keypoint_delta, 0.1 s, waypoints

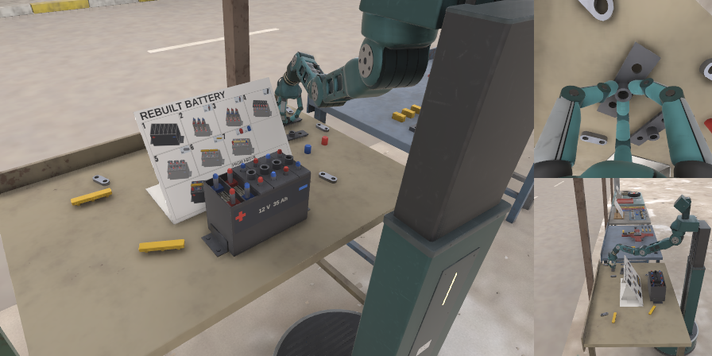R 82 637 1315, 0 100 0, 59 0 -81, 17, tips 0 -17 152, 15 9 152, -14 8 152. Base. Camera 664, 0 57 82, 100 -1 0

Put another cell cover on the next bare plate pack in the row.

R499494500509500487491499512t500524485i471484478m530482477 B500500500
